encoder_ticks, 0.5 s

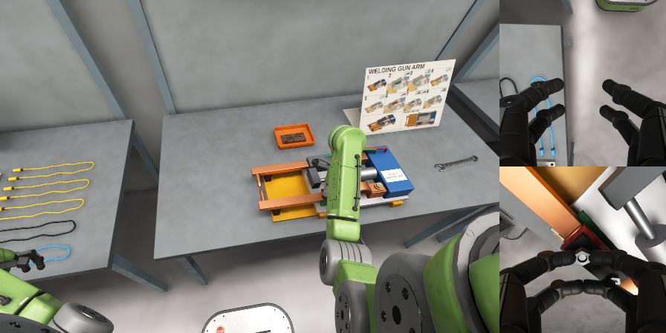R joints 18 4 25 82 106 153 135, 454 -361 106, -12 -13 -98, 75 -66 0, 12, tips 19 -14 131, 18 14 131, -18 6 128, -18 -6 128. L joints 57 -16 66 63 60 -148 4, 304 532 165, 0 0 -100, -100 -1 0, 45, tips 19 31 146, 18 -31 146, -18 -31 147, -18 31 146. Torso joints 821. Base. Head -9 54. Camera 105 -10 826, 57 -9 -81, -15 -99 0
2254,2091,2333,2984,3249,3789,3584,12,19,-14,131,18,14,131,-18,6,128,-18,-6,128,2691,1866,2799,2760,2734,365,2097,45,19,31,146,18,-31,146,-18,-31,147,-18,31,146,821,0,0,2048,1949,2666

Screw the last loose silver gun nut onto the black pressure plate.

2251,2072,2344,2999,3291,3727,3444,21,19,-19,131,18,20,131,-18,13,129,-18,-13,128,2691,1866,2799,2759,2734,365,2097,46,19,31,146,18,-32,146,-18,-31,147,-18,31,146,821,0,0,2048,1950,2666
